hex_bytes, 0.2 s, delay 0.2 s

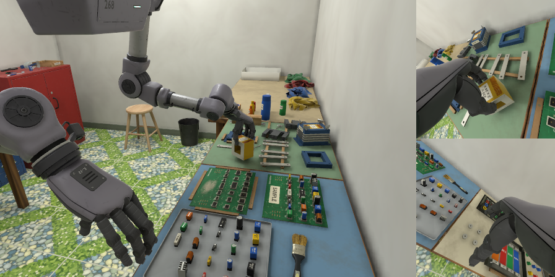R -154 316 342, 0 100 0, 96 0 -26, 96, tips 15 -12 123, 26 105 124, 5 106 125, -16 106 122, -40 102 103. L 134 447 1008, 0 100 0, -82 0 -57, 50, tips 15 -14 125, 23 -78 125, 5 -79 125, -14 -79 121, -33 -73 110. Base. Camera 1316, -1 40 92, 100 2 0

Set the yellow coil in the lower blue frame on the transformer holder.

8008008008008008000008008008008008008008008008008008008008008008007177907C97FC7FEADAA2B800800800800800800800800800800800800800800800800800800
